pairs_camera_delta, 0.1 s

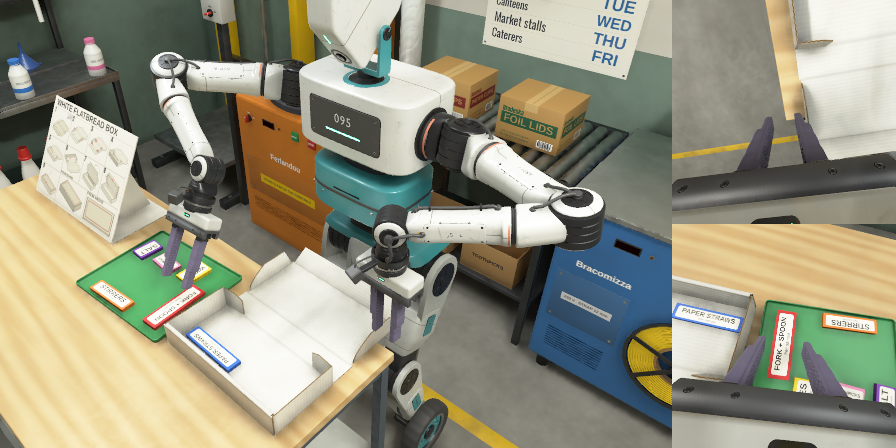R -365 122 1324, -31 93 17, -79 -36 50, 60. L 101 212 1162, 1 80 59, -72 -40 56, 35. Base. Camera 1784, -2 -80 -59

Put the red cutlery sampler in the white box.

R: position x=+0 y=+23 z=+15 rotation rx=+0.0 ry=+0.1 rz=+0.0 | L: position x=+0 y=+0 z=+0 | base forward=+0 left=+0 turn_left=+0.0
